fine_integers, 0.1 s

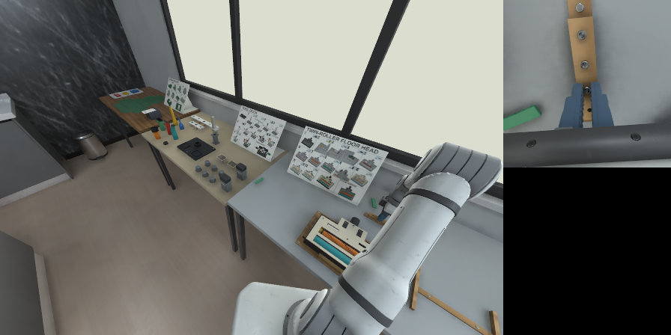R 516 -395 33, 0 0 -100, -82 58 0, 8. Base. Camera 7 160 735, 74 9 -66, 12 -99 0
51576,-39457,3292,-14424,27891,-17,784,0,0,0

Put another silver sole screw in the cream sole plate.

51491,-39472,4065,-14418,27884,-37,543,21,-1,0
